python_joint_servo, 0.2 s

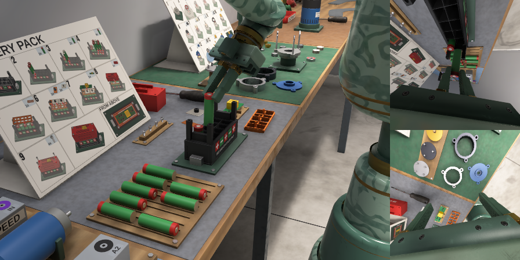R joints 99 43 -117 98 -111 79 -104, 465 -241 204, 0 0 -100, -71 -71 0, 110. L joints 86 17 -126 111 112 -129 43, 355 211 149, 20 68 -71, -96 28 0, 20. Torso joints 457. Base. Camera -82 947 467, 50 -76 -42, -84 -55 0
right.servo_j([1.727, 0.756, -2.040, 1.710, -1.937, 1.383, -1.816])
right.gripper.move(0.110)
left.servo_j([1.502, 0.296, -2.191, 1.936, 1.951, -2.260, 0.753])
left.gripper.move(0.020)
torso.move(0.457)
base.move(0.000, 0.000, 0.000)

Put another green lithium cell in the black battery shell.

left.servo_j([1.472, 0.288, -2.197, 1.904, 1.924, -2.253, 0.744])
left.gripper.move(0.012)
